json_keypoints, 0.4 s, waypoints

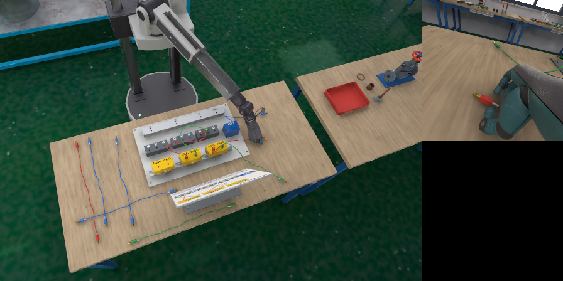R 812 403 805, 13 42 -90, 98 -21 4, 10, tips 17 27 104, 17 68 105, 7 35 83, -8 31 76, -18 32 66. Base. Camera 1343 -264 2276, -38 23 -90, 36 93 9
{"arm": {"points": [796.4, 352.7, 912.7, 797.5, 406.5, 804.4, 826.6, 400.1, 805.6], "thumb": [17.2, 26.8, 104.4], "index": [17.4, 68.4, 105.2], "middle": [6.6, 34.9, 83.0], "ring": [-8.4, 30.8, 75.6], "little": [-17.6, 31.9, 66.4]}, "base": [0.0, 0.0, 0.000]}

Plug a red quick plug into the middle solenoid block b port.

{"arm": {"points": [791.8, 332.0, 937.2, 792.9, 385.8, 828.9, 821.8, 379.4, 830.1], "thumb": [17.3, 27.8, 104.4], "index": [17.8, 68.4, 105.0], "middle": [6.7, 36.2, 86.3], "ring": [-8.5, 31.4, 77.2], "little": [-17.6, 32.2, 71.0]}, "base": [-0.2, 0.4, 0.000]}
